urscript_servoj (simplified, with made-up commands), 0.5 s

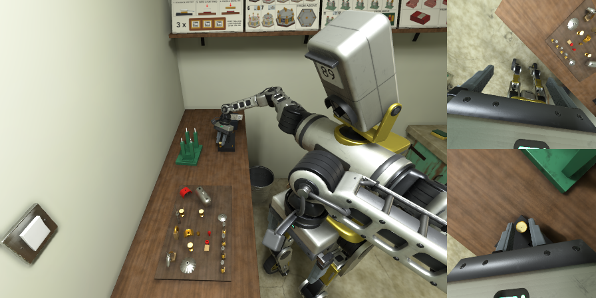R joints 101 121 -124 70 -65 61 -82, 138 -673 58, 32 12 -94, 37 -93 0, 30. L joints 119 40 -91 107 117 -100 69, 379 140 378, 0 0 -100, 0 -100 0, 110. Torso joints 477. Base. Camera 596 275 809, -36 -71 -61, -88 47 -3
right: servoj([1.7679, 2.1115, -2.1569, 1.2255, -1.1431, 1.0580, -1.4246])
right: rq_move(185)
left: servoj([2.0801, 0.6928, -1.5913, 1.8597, 2.0384, -1.7455, 1.2051])
left: rq_move(0)
set_torso([0.477])
set_base([0.000, 0.000, 0.0000])

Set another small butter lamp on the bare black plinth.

right: servoj([1.6923, 2.0751, -2.0208, 1.2603, -1.1591, 1.1150, -1.3364])
right: rq_move(170)
left: servoj([2.0819, 0.6911, -1.5904, 1.8557, 2.0403, -1.7482, 1.2036])
set_torso([0.475])
set_base([0.000, 0.000, 0.0001])
